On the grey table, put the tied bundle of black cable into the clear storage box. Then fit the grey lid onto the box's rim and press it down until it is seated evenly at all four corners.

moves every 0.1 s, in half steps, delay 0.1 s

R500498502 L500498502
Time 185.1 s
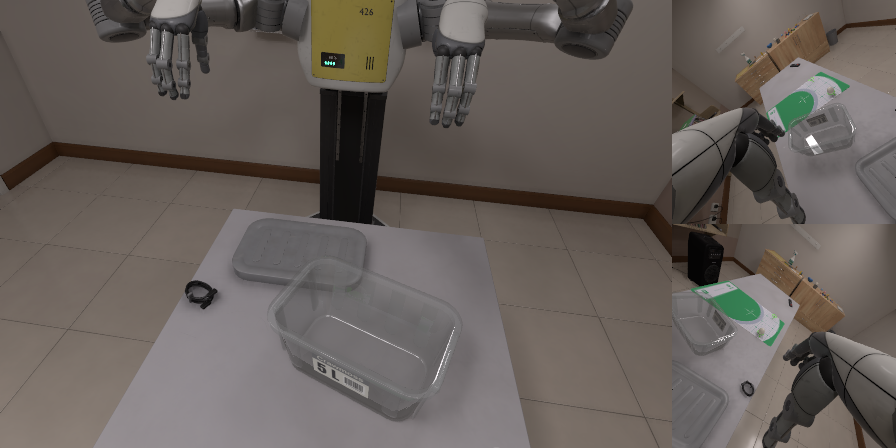C539 R437559417500600500487500401104t509490633i525612635m507613635r489613631e375549488 L540559401500600500513500599104t509510633i525388635m506387635r489387631e620539455

R500508498500496500500t501503501i500497501m500496500r500496500
R499524492500490500500t500504501i500498501m500499500
R496544487500480500500t500514503i500493502m500496501
R494562479500472500500t500501500i500499500m500498500
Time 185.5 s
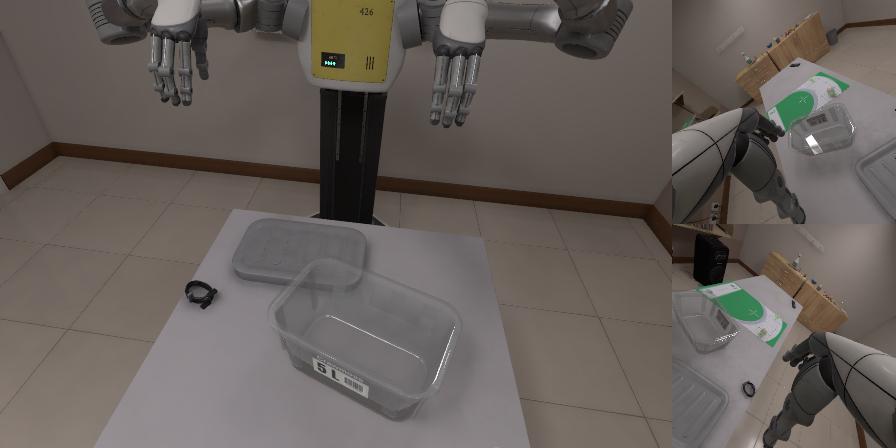C539 R437564415500600501495501400098t509495634i525608636m507611636r489609631e374553489 L540559401500600500513500599104t509510633i525388635m506387635r489387631e620539455

R493576473498468500500t500503501
R495582470498466498500t499509501i500498500m500496500
R495584468500464498500t500497499i500504499m500500499
R495584468500464500500t499499500m500499500
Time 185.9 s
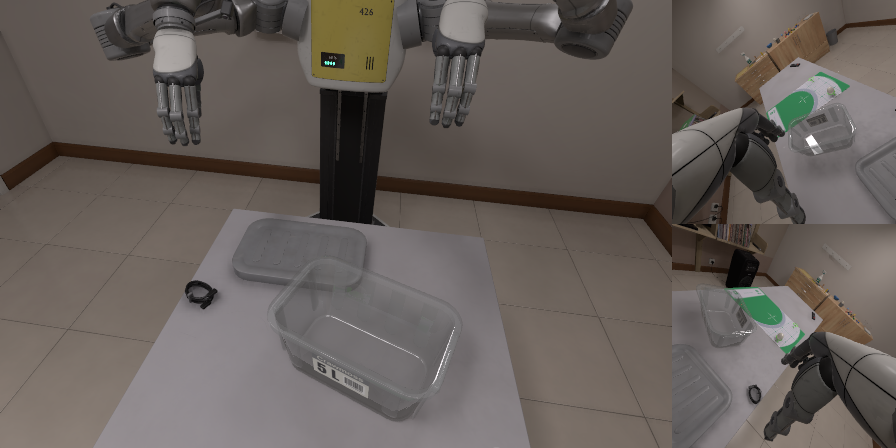C539 R435581408500600501520501402086t511502636i524602638m506606635r489609631e372564492 L540559401500600500513500599104t509510633i525388635m506387635r489387631e620539455

R495586468498464500500t499504500i500503499m500498500
R495586468498462498500t500496499i500503499m500501501
R493586469498462498500t499498499i500503499m500501500
R495586470498464498500t499492498i500502499m500502500
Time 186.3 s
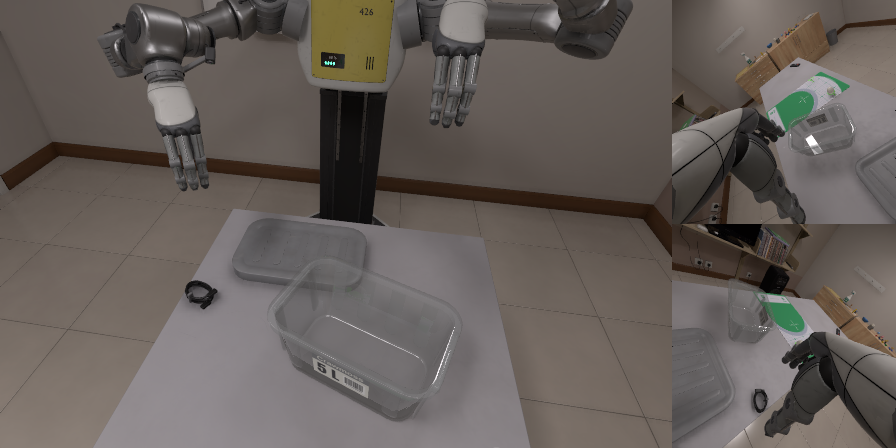C539 R434599401500600500546500411094t510497635i525608636m506607636r489609631e373573493 L540559401500600500513500599104t509510633i525388635m506387635r489387631e620539455

R495584470498464500500
R495584468500464500500m500501500
R495584468500464500500
R495584468498464500500
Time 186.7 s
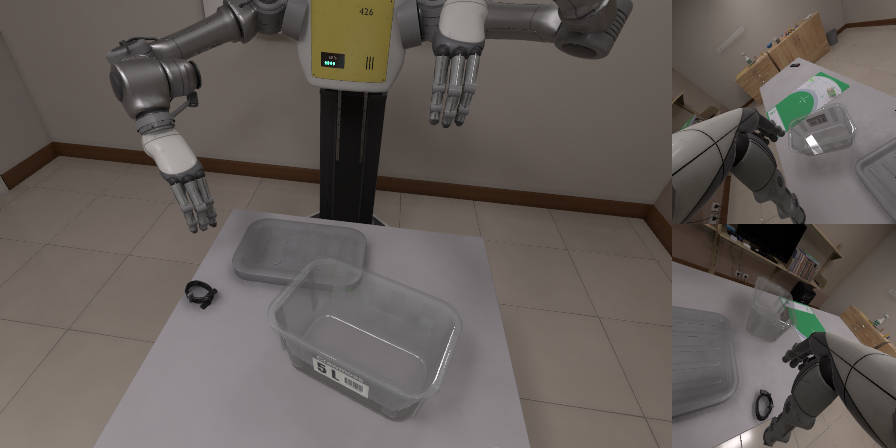C539 R433617394500600501567501426098t509494634i525608636m507608636r489609631e377580490 L540559401500600500513500599104t509510633i525388635m506387635r489387631e620539455

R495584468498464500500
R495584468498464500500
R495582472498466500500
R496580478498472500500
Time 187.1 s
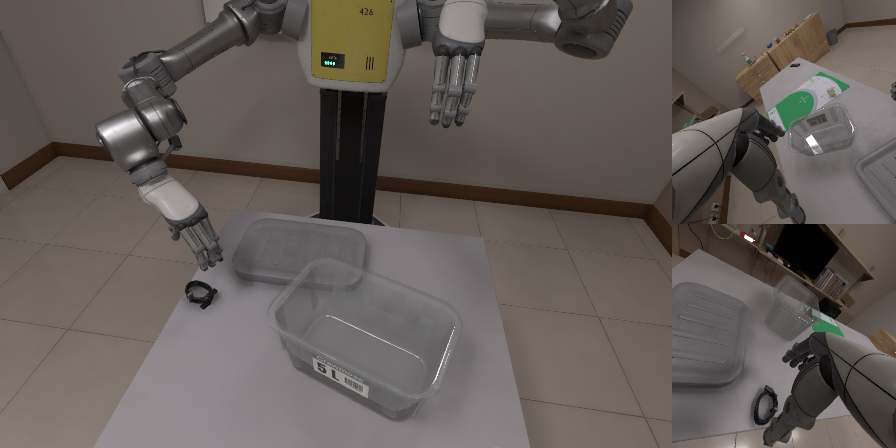C539 R431636387500600500584500446098t509494634i525608636m507608636r489609631e386586483 L540559401500600500513500599104t509510633i525388635m506387635r489387631e620539455

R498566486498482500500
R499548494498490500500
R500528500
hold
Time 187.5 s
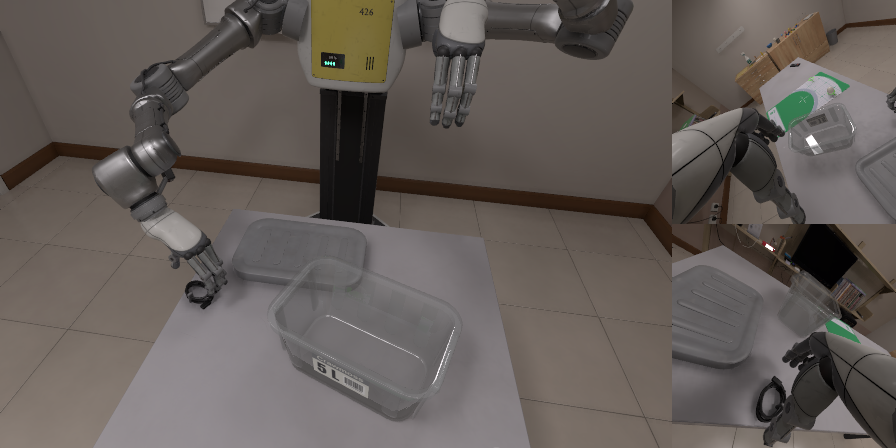C539 R431647385501600500589499455098t509494634i525608636m507608636r489609631e392590480 L540559401500600500513500599104t509510633i525388635m506387635r489387631e620539455

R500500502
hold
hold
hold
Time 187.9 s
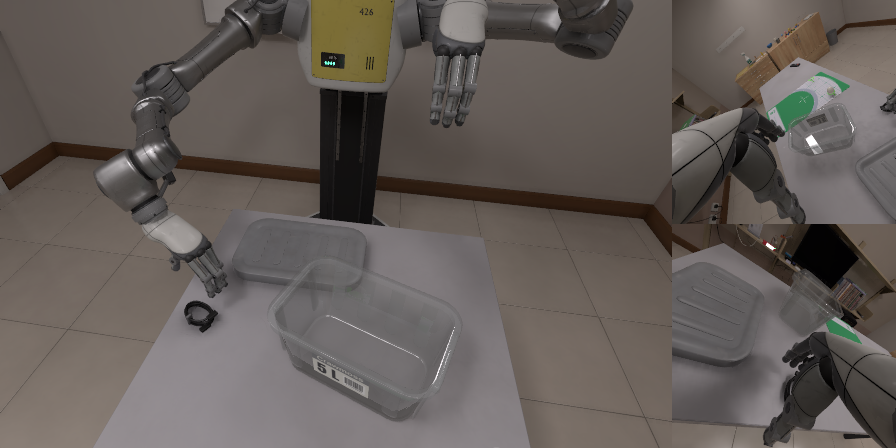C539 R431648385500600500589499454098t509494634i525608636m507608636r489609631e392590480 L540559401500600500513500599104t509510633i525388635m506387635r489387631e620539455

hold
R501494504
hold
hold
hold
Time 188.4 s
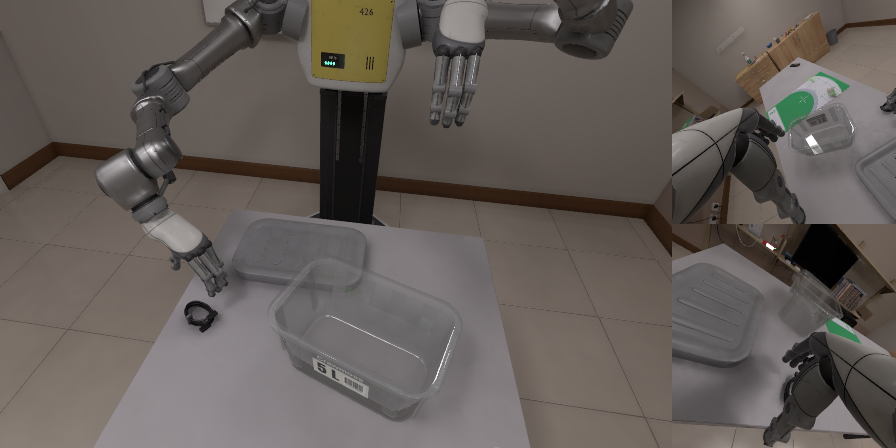C539 R431647385500600500589499454098t509494634i525608636m507608636r489609631e392590480 L540559401500600500513500599104t509510633i525388635m506387635r489387631e620539455

R504494487500506500500
R509492470500512500500
R517492455500518500500
R518496448500520502500
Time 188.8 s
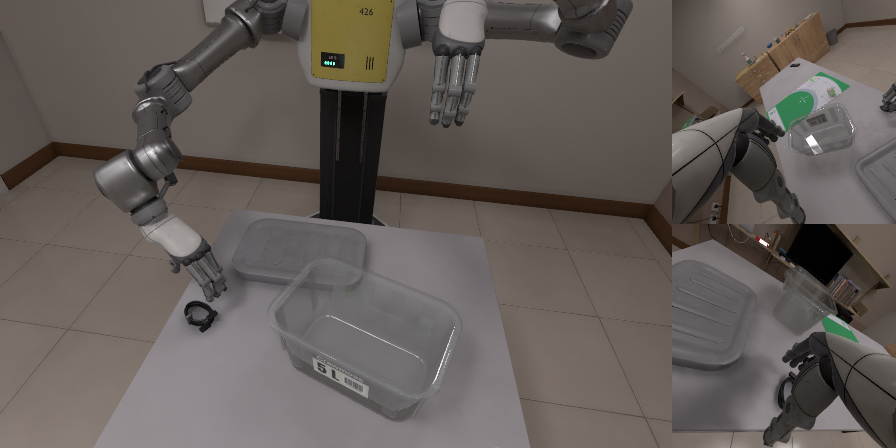C539 R433646379501600500585499448098t509494634i525608636m507608636r489609631e396589476 L540559401500600500513500599104t509510633i525388635m506387635r489387631e620539455

R517500455500518502500
R513502467498514500500
R505502483
hold
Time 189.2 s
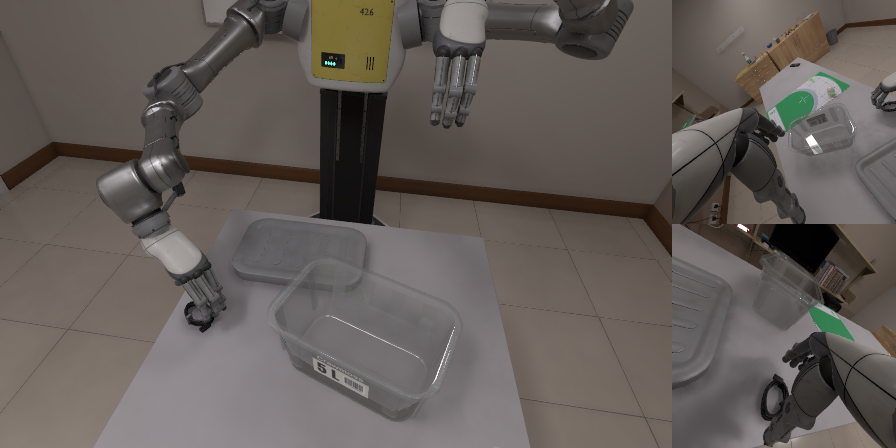C539 R435647371500600500580500439098t509494634i525608636m507608636r489609631e404588471 L540559401500600500513500599104t509510633i525388635m506387635r489387631e620539455

hold
hold
hold
R501500504
R501504504
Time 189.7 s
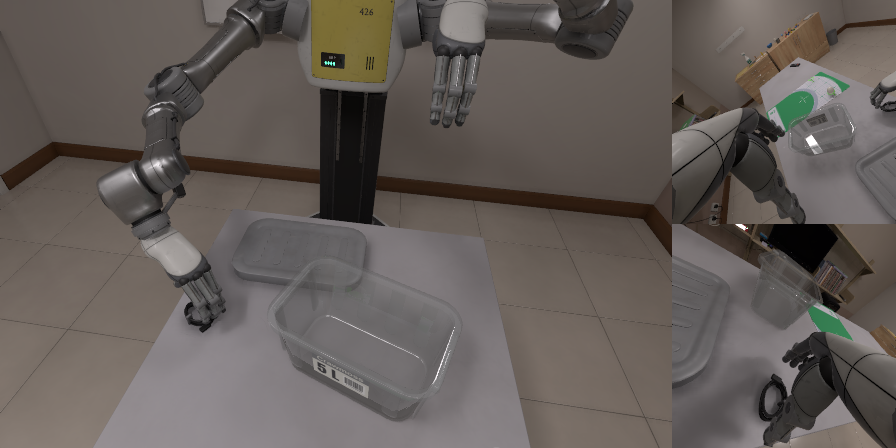C539 R435647371500600500580500439098t509494634i525608636m507608636r489609631e404588471 L540559401500600500513500599104t509510633i525388635m506387635r489387631e620539455

R500506502
R500506502
R500504502
R501506504
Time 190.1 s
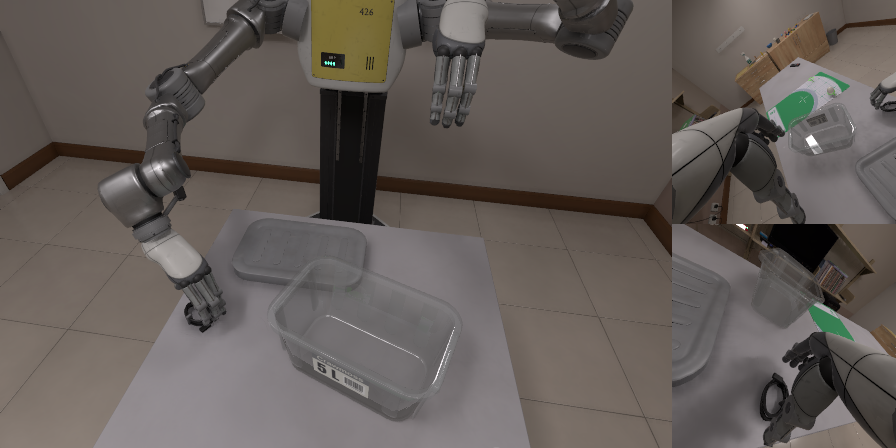C539 R435649371500600500580500439098t509494634i525608636m507608636r489609631e405589471 L540559401500600500513500599104t509510633i525388635m506387635r489387631e620539455

R501508504
R501508504
R500508502
R500508502
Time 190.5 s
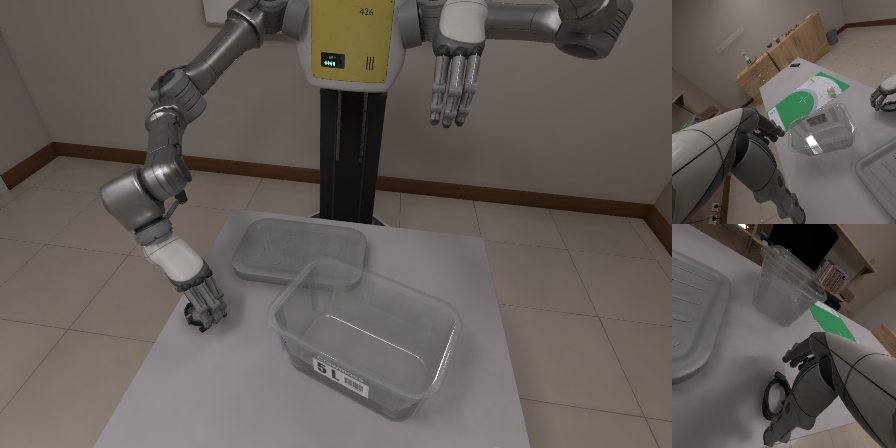C539 R435651371500600500580500440098t509494634i525608636m507608636r489609631e405590471 L540559401500600500513500599104t509510633i525388635m506387635r489387631e620539455

R501508504
R499510504
R499510504
R500508502
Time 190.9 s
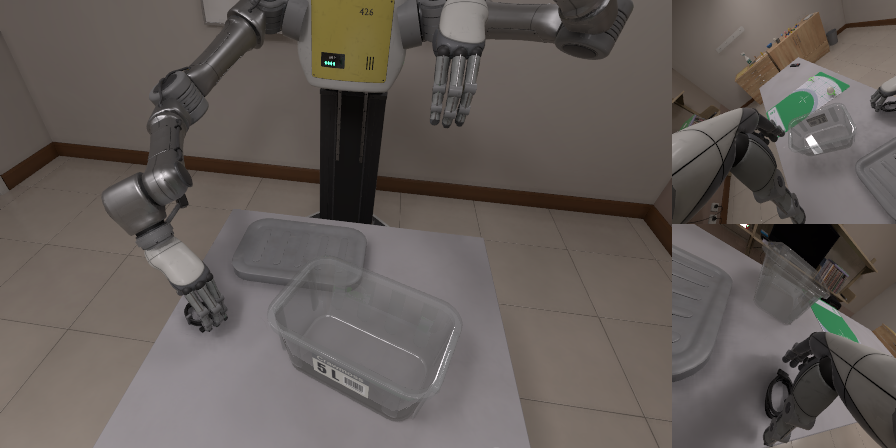C539 R435654371500600500580500439098t509494634i525608636m507608636r489609631e406590471 L540559401500600500513500599104t509510633i525388635m506387635r489387631e620539455

R500508502
R501508504
R501510504
R501510504
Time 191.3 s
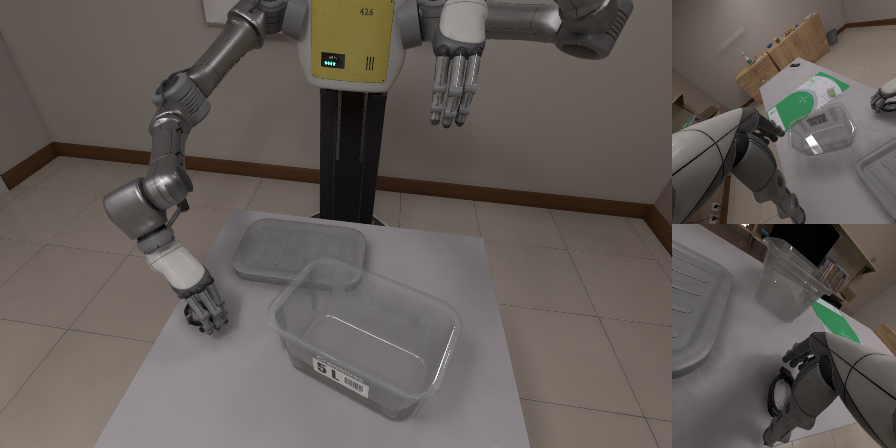C539 R435656371500600500580500439098t509494634i525608636m507608636r489609631e408592470 L540559401500600500513500599104t509510633i525388635m506387635r489387631e620539455

R501510504
R501508504
R501508504
R499508504
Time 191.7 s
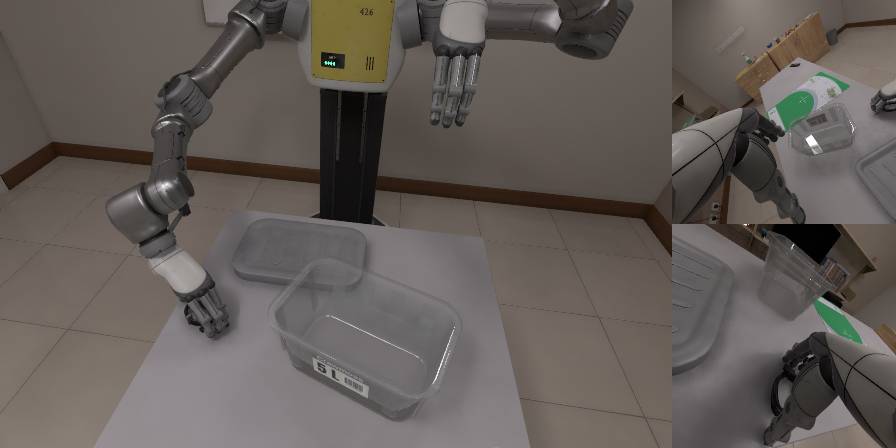C539 R435658371500600500580499440098t509494634i525608636m507608635r489609631e409592470 L540559401500600500513500599104t509510633i525388635m506387635r489387631e620539455

R499512504
R501498504500500500500
hold
R500498502
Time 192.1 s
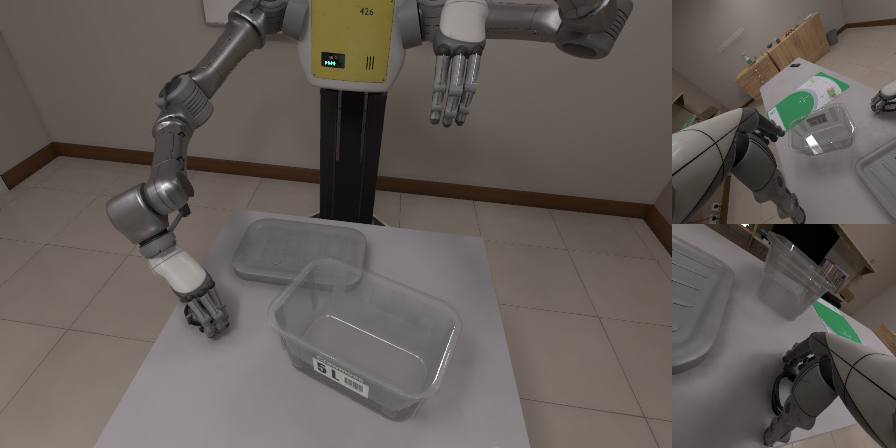C539 R435658371501600499580498440099t509494634i525608636m507609635r489609631e409593470 L540559401500600500513500599104t509510633i525388635m506387635r489387631e620539455

hold
hold
hold
hold
R499496504502500502500t501503500i500497500m500496500r500496500
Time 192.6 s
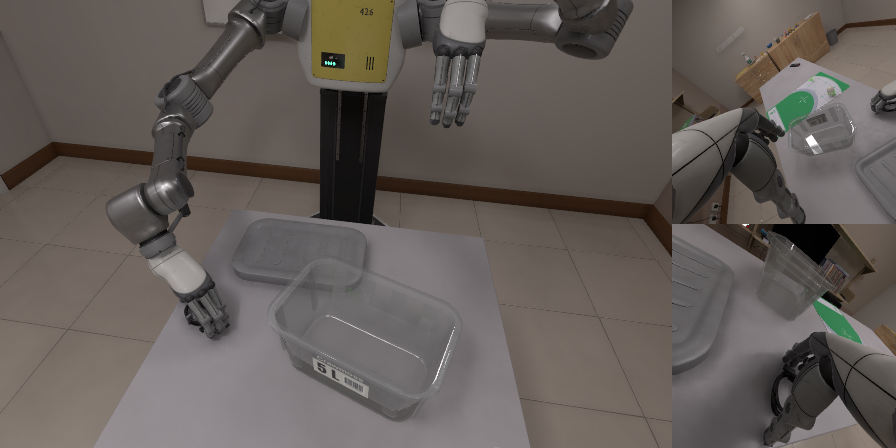C539 R435659371501600499580499440099t509494634i525608636m507609635r489609631e409593470 L540559401500600500513500599104t509510633i525388635m506387635r489387631e620539455

R499494504t501505500i500496500m500495500r500495500
Ri500496500r500495500
Rt501504500i500496500m500495500r500495500
Rt501505500i500496500m500495500r500495500
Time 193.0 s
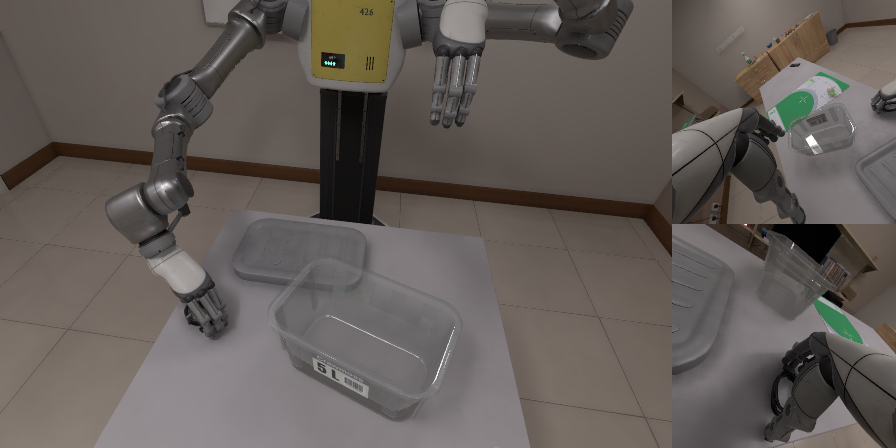C539 R435658371500600500580500440090t510498634i524604636m507604635r489605631e409592470 L540559401500600500513500599104t509510633i525388635m506387635r489387631e620539455

Ri500496500m500495500r500495500
Rt501505500i500497500m500495500r500495500
Rt501505500i500496500m500495500r500495500
Rm500495500r500495500
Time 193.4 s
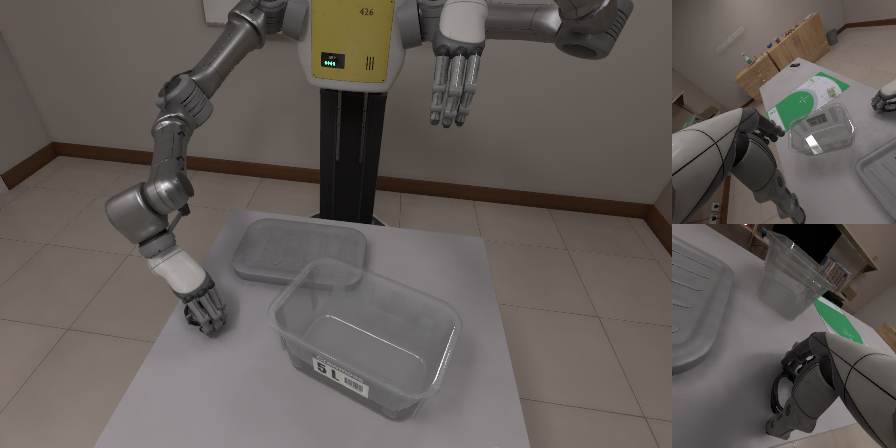C539 R435658371500600500580500440078t511504634i524599636m506598635r489598631e409592470 L540559401500600500513500599104t509510633i525388635m506387635r489387631e620539455

Rt501505500i500496500m500495500r500495500
Rt501505500i500496500m500495500r500495500
Rm500495500r500495500
Rt500499500i501496500m500500499r500495500
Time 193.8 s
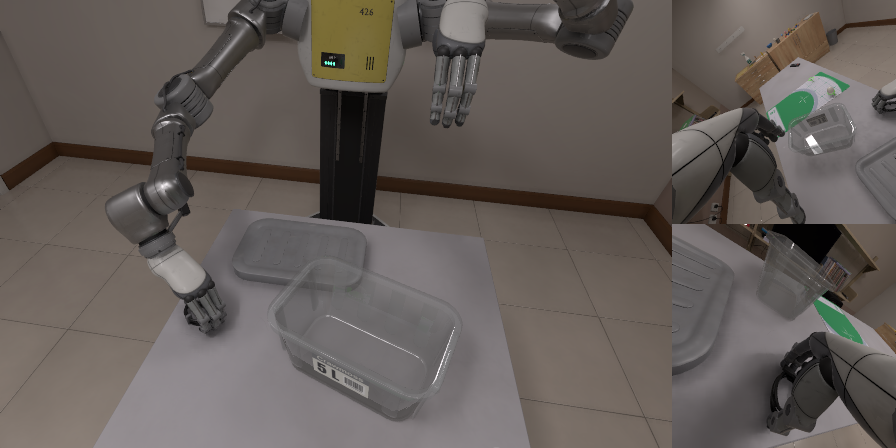C539 R435658371500600500580500440069t512509634i524594636m506593635r489591631e409592470 L540559401500600500513500599104t509510633i525388635m506387635r489387631e620539455

R501494504t500499500i501496500r500495500
R501478504i500496500m500501500r500495500
R505458503498502500500i500496500r500495500
R514436500498504500500i500495500r500495500
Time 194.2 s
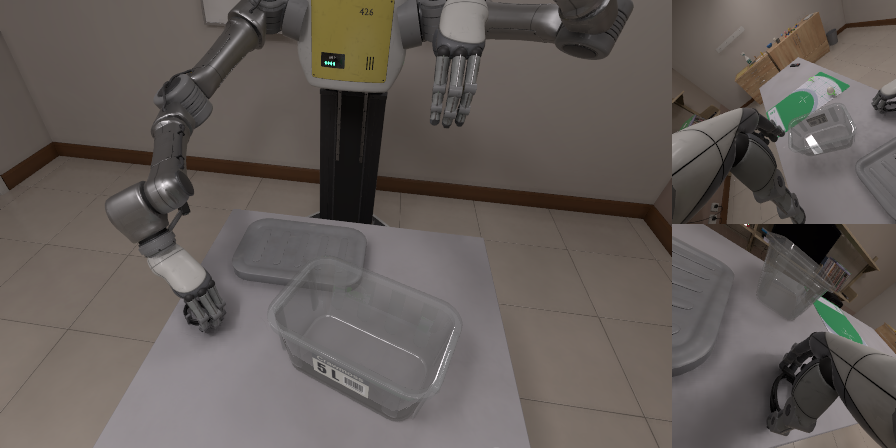C539 R435657371500600500580500440068t512508634i525590636m506593635r489586631e408592470 L540559401500600500513500599104t509510633i525388635m506387635r489387631e620539455

R526422498500506500500i500495500r500495500
R539412493500510500500i500495500r500495500
R549408492500512500500i500495500r500495500
R555408491498514500500i500494500r500495500
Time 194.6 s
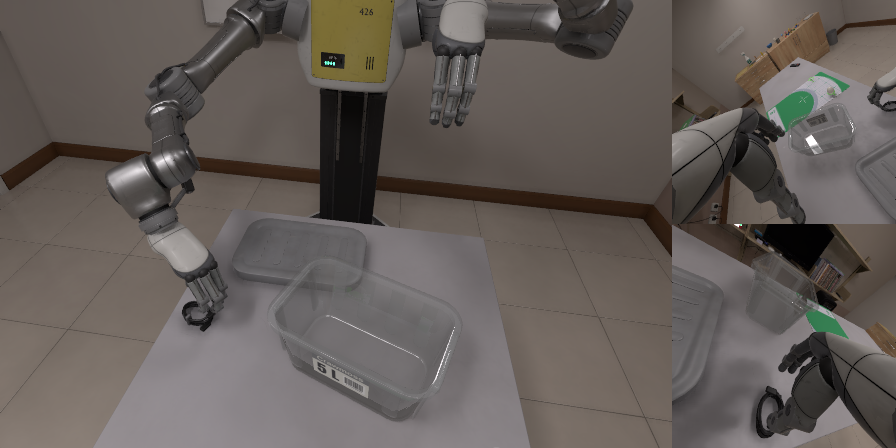C539 R442639369500600500576500435065t512508634i525584636m506594635r489579631e404586470 L540559401500600500513500599104t509510633i525388635m506387635r489387631e620539455

R557410488498514500500i500494500r500495500
R563420487498516500500i500494500r500495500e524464476
R575428485498520500500i500494500r500495500
R586446483498522500500i500494500r500495500
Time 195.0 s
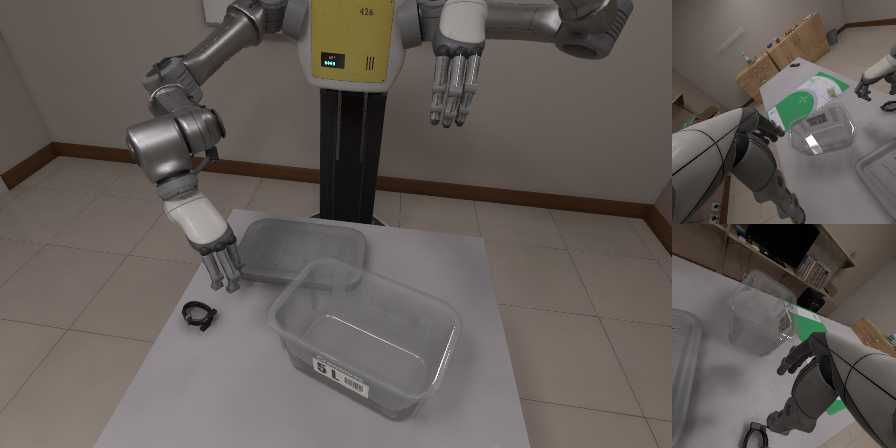C539 R454622366499600499568500426061t512508634i525576636m506594635r489573631e408579466 L540559401500600500513500599104t509510633i525388635m506387635r489387631e620539455

R596464482498524500500i500494500r500495500
R600480479498526500500i500494500r500495500
R602490479496526501500i500494500r500495500
R602498479496526503500i500494500r500495500
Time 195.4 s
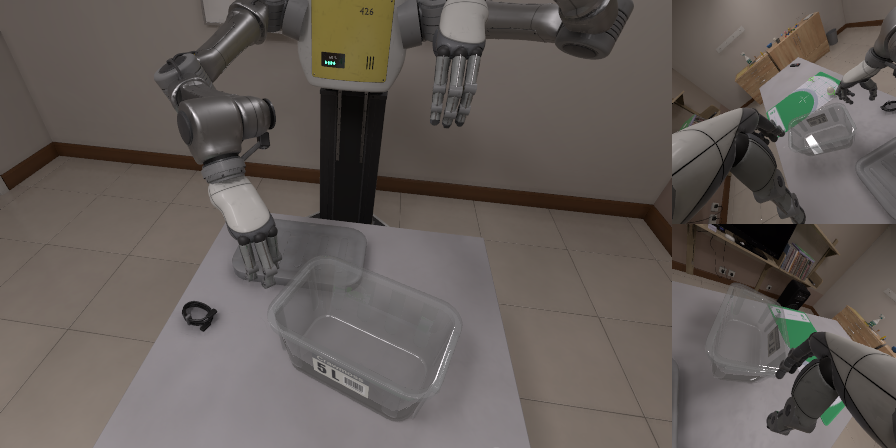C539 R474615361498600498553499415057t512508634i525569636m506594635r489567631e422577459 L540559401500600500513500599104t509510633i525388635m506387635r489387631e620539455

R600498479496526503500i500494500r500495500
R596498482496524503500i500493500r500495500
R584500484496522501500i500493499r500495500
R563500489496516501500i500493499r500495500
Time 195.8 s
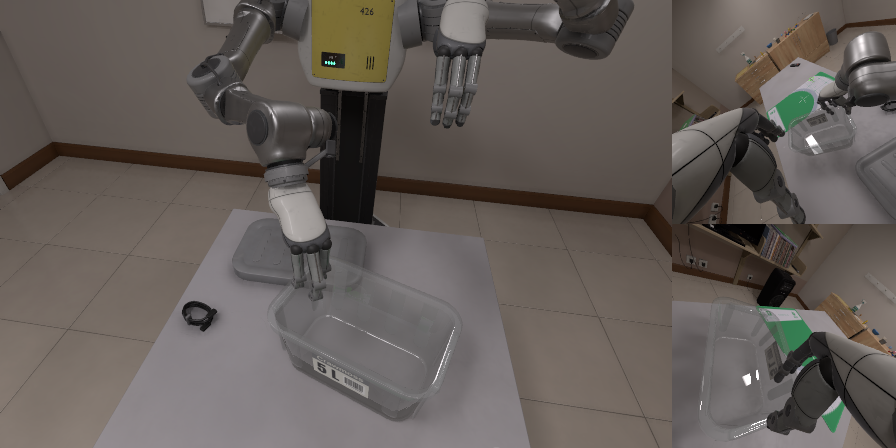C539 R495615356497600498537499407053t512508634i525561636m506594635r489561631e442576455 L540559401500600500513500599104t509510633i525388635m506387635r489387631e620539455

R541500493498510500500t501508500i499497499m500499500r500511500
R518500499498506500500t501515499i499496498m500496499
R504498501t501506500i500498500m500497500r500496500
Rt501504500m500495500r500495500
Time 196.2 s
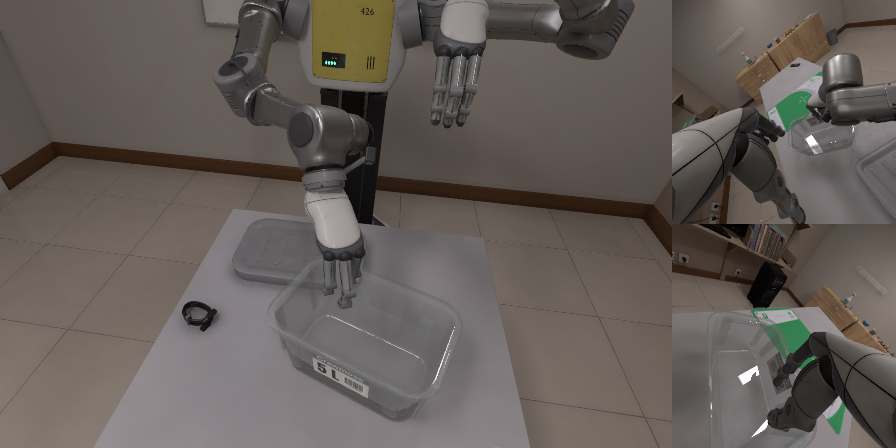C539 R503615354496600497530498405044t513515634i524556635m506593635r489567631e449575455 L540559401500600500513500599104t509510633i525388635m506387635r489387631e620539455

Rt500503500m500495500
Rt501507500m500495500r500498499
Rm500495500r500495500
Rt501505500m500495500
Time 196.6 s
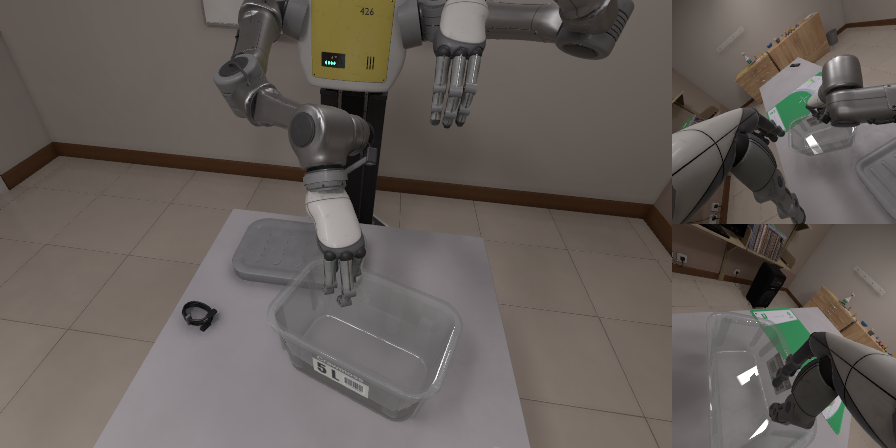C539 R503615354496600496530498405032t514522634i525554635m506586635r489560631e449575455 L540559401500600500513500599104t509510633i525388635m506387635r489387631e620539455

R497498505t501505500m500495500r500496500
Rt501505500m500495500
R497498505t501505500m500496500
Rt501504500m500495500
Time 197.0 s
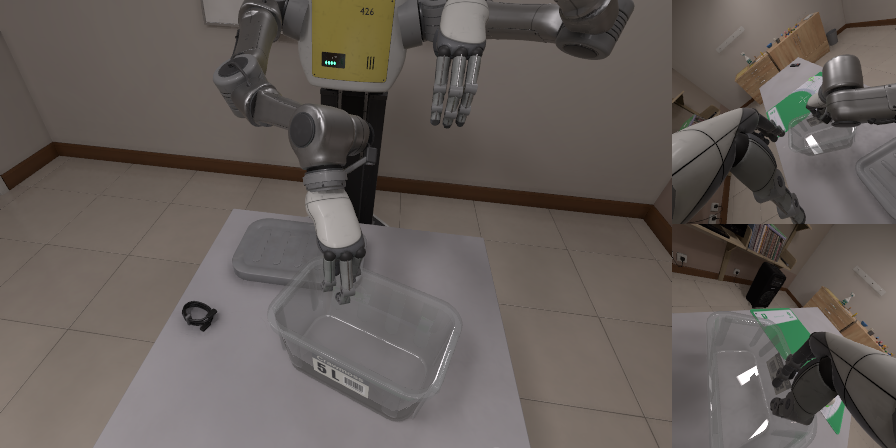C539 R503615354496600496530498405023t515528634i525554635m506580635r489555631e449575455 L540559401500600500513500599104t509510633i525388635m506387635r489387631e620539455

Rt501504500m500495500
Rt501504500m500496500
Rt501504500m500496500
Rt501504500m500496500
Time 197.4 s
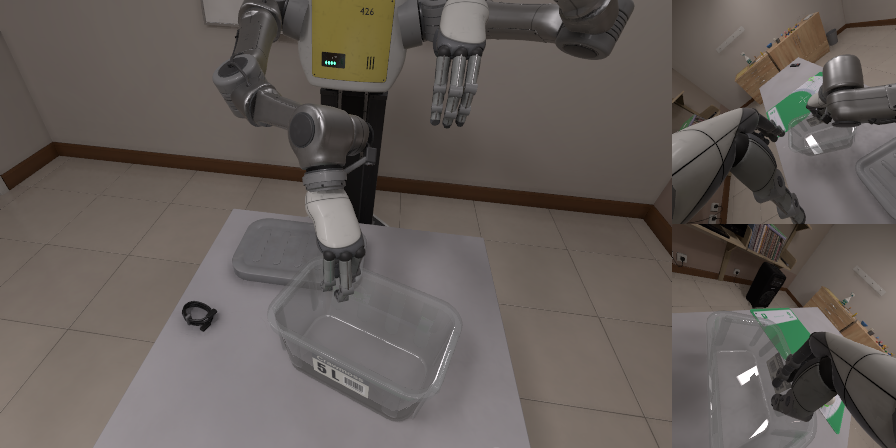C539 R503615354496600496530498405016t516533634i525554635m506574635r489555631e449575455 L540559401500600500513500599104t509510633i525388635m506387635r489387631e620539455

Rt501504500m500496500
Rm500495500
Rt500503500m500496500
Rt500503501m500495500
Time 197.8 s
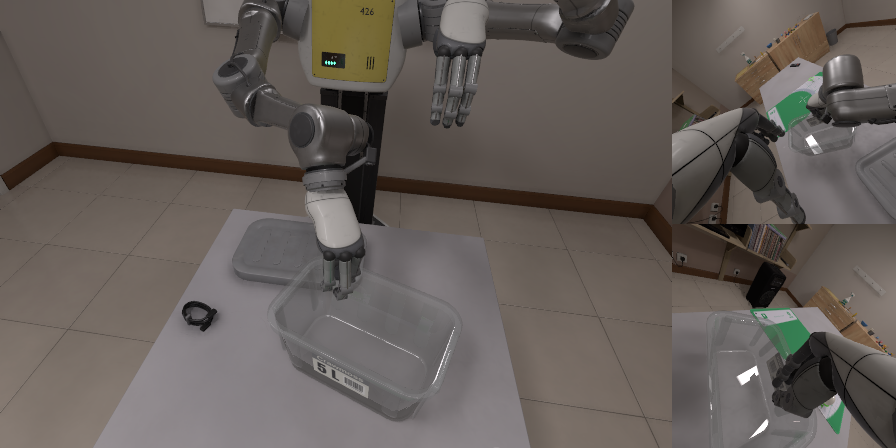C539 R503615354496600496530498405009t516537634i525554635m506570635r489555631e449575455 L540559401500600500513500599104t509510633i525388635m506387635r489387631e620539455

Rt500503501m500495500
Rt501504500m500495500
Rt501505500m500495500
R493498505500502500500t500497500i500510501m501500500r500508500
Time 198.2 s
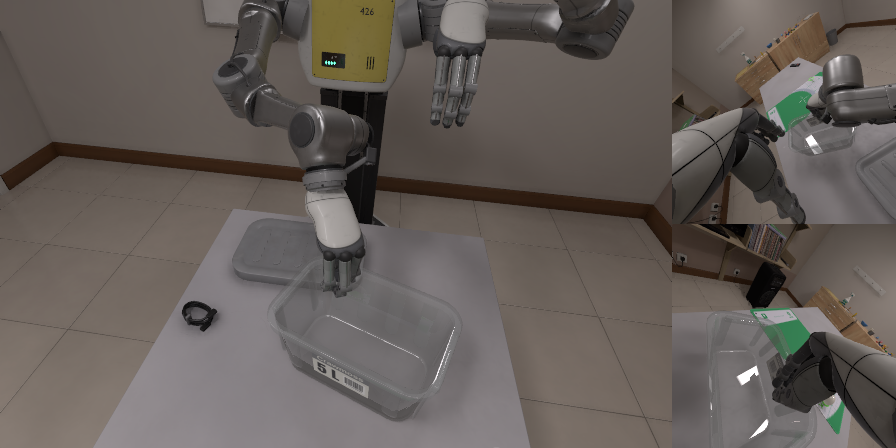C539 R503615354496600496530498405002t517541634i525554635m506563635r489555631e449575455 L540559401500600500513500599104t509510633i525388635m506387635r489387631e620539455

R481498507500506500500t499492500i500511501m500505500r500511500e488498500
R467498510500512500500t498488500i500517501m500509500r500515500
R455498512500518498500t498488500i500513500m500511500r500509500
R446498515502522498500t498489500i500512499m500511500r500510500
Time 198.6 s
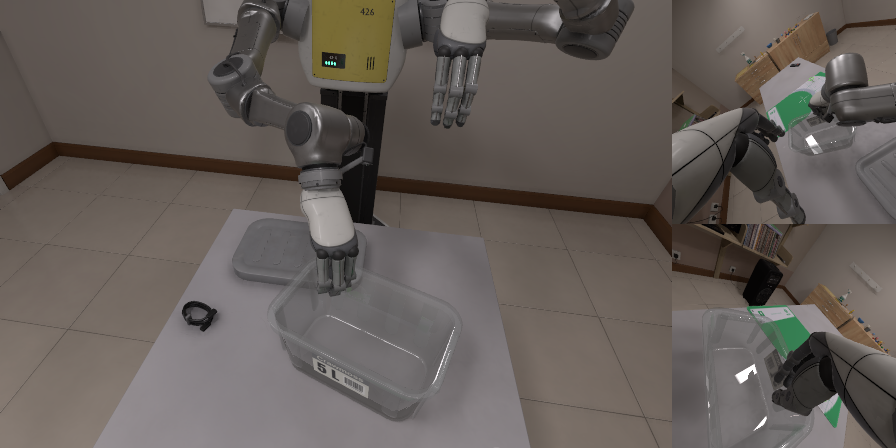C539 R498615355496600497524498403019t516533634i525568636m506568635r489568631e443576455 L540559401500600500513500599104t509510633i525388635m506387635r489387631e620539455

R434498517502526498500t498489499i500511499m500511500r500511500
R430498518502528498500t498489499i500511499m500511500r500511500
R428500518502528500500t498489500i500511500m500511500r500512500
R428504516502528500500t498489500i500511500m500511500r500513500
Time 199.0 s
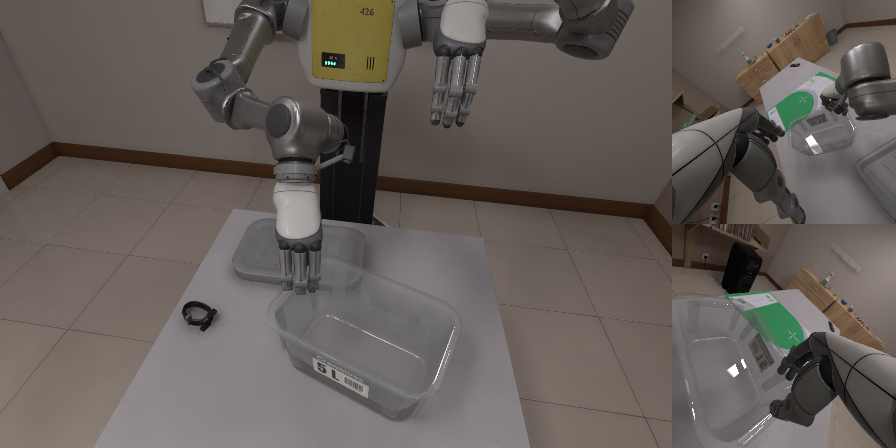C539 R485615358497600498505498400047t514520634i525583635m507582635r489581631e433580458 L540559401500600500513500599104t509510633i525388635m506387635r489387631e620539455

R428508516502528500500t498489500i500511500m500511500r500514500
R428516518502528498500t498488500i500511500m500511500r500513500e464514512
R428520518502528498500i500508500m500508500
R428528518502528500500
